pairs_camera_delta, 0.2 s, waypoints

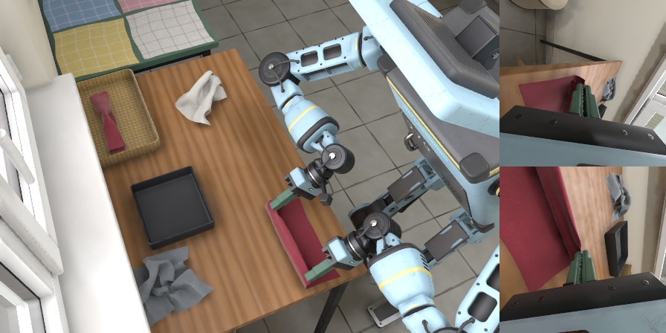R 70 103 1274, -75 59 31, -55 -27 -79, 2. L 151 268 1164, -75 59 31, -55 -27 -79, 3. Base. Camera 1148, 0 -56 -83

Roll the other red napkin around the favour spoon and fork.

R: position x=+2 y=+1 z=+4 rotation rx=-1.5 ry=-2.5 rz=+1.7 grip=+1 | L: position x=+2 y=+1 z=+4 rotation rx=-1.5 ry=-2.5 rz=+1.7 grip=+1 | base forward=+0 left=+0 turn_left=+0.0
